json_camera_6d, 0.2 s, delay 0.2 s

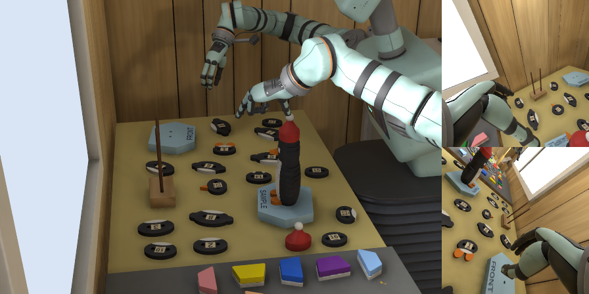R -23 -175 1744, -13 91 38, -46 28 -84, 30, tips 13 18 104, 18 61 105, 3 61 105. L 84 -67 1270, -1 55 84, 100 -6 5, 61, tips 13 11 103, 13 -89 104, 5 -36 63. Base. Camera 805, -2 -89 -45
{"right": {"position": [-0.023, -0.175, 1.744], "rotation": [0.877, 0.287, -0.385, -0.462, 0.285, -0.840], "gripper": 0.030, "thumb": [0.013, 0.018, 0.104], "index": [0.018, 0.061, 0.105], "middle": [0.003, 0.061, 0.105]}, "left": {"position": [0.084, -0.067, 1.270], "rotation": [-0.076, -0.834, 0.547, 0.997, -0.057, 0.052], "gripper": 0.061, "thumb": [0.013, 0.011, 0.103], "index": [0.013, -0.089, 0.104], "middle": [0.005, -0.036, 0.063]}, "base": [0.000, 0.000, 0.000]}

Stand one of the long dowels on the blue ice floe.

{"right": {"position": [-0.073, -0.148, 1.641], "rotation": [0.913, 0.223, -0.342, -0.400, 0.326, -0.856], "gripper": 0.030, "thumb": [0.013, 0.019, 0.104], "index": [0.018, 0.061, 0.105], "middle": [0.003, 0.061, 0.105]}, "left": {"position": [0.084, -0.066, 1.269], "rotation": [-0.076, -0.835, 0.545, 0.997, -0.056, 0.053], "gripper": 0.061, "thumb": [0.013, 0.010, 0.103], "index": [0.014, -0.089, 0.104], "middle": [0.005, -0.036, 0.063]}, "base": [0.000, 0.000, 0.000]}
